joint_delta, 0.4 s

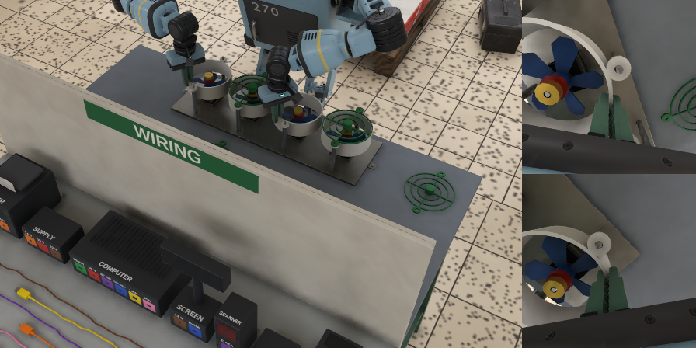R joints 95 46 -78 121 -98 96 21, 407 -185 110, 0 0 -100, 79 -61 0, 3. L joints 130 31 -120 112 -81 66 124, 437 141 105, 0 0 -100, 76 -65 0, 4. Torso joints 459. Base. Camera 1823 712 1445, -63 -28 -73, -42 91 1

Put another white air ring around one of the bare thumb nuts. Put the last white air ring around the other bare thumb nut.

R500497497498498503501514 L500500500501500500500513 B500500500
